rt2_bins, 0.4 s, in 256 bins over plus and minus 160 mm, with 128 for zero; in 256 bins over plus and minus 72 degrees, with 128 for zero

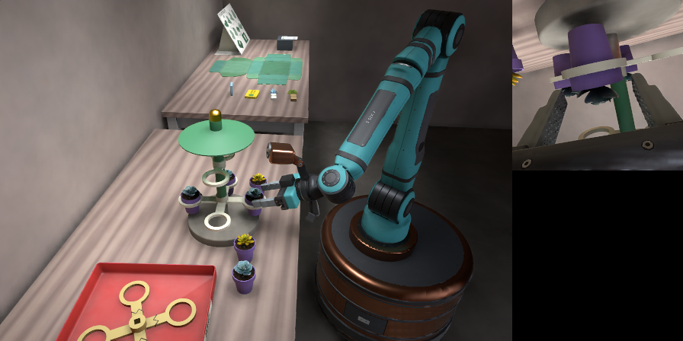R 591 118 111, 79 -49 -38, 52 85 0, 71. Base. Camera 779 913 747, -18 -81 -56, -97 22 -1

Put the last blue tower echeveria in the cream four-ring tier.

0 113 169 141 128 129 117 77 128 128 128
